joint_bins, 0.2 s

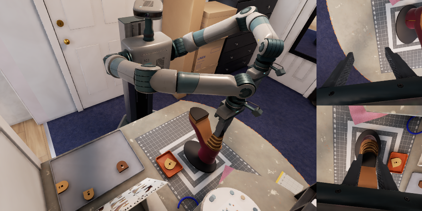R joints 112 4 -102 58 -67 93 -130, 707 8 294, 0 0 -100, 5 -100 0, 33. L joints 133 33 -124 86 -54 86 -137, 634 245 350, 0 0 -100, 4 -100 0, 79. Torso joints 570. Base. Camera 952 -505 909, -59 40 -70, 52 85 4

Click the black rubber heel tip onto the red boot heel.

127 128 128 127 128 128 128 119 128 128 128 128 128 128 128 157 128 128 128 128
